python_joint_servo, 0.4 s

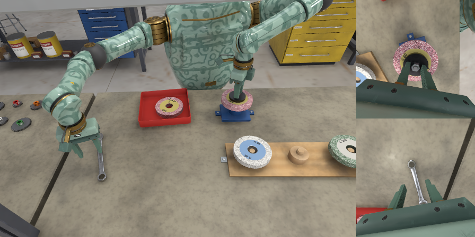R joints 106 59 -92 53 -129 117 -49, 542 -553 111, -1 0 -100, 7 -100 0, 50. L joints 128 14 -112 108 -90 83 107, 408 21 118, 1 0 -100, -72 69 0, 28. Torso joints 295. Base. Camera 1037 -335 678, -70 12 -71, 22 97 -6
right.servo_j([1.846, 1.031, -1.609, 0.927, -2.246, 2.045, -0.860])
right.gripper.move(0.050)
left.servo_j([2.241, 0.240, -1.950, 1.884, -1.567, 1.440, 1.865])
left.gripper.move(0.028)
torso.move(0.295)
base.move(0.000, 0.000, 0.000)

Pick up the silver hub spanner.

right.servo_j([1.846, 1.031, -1.609, 0.928, -2.246, 2.044, -0.860])
left.servo_j([2.239, 0.241, -1.947, 1.886, -1.573, 1.445, 2.388])
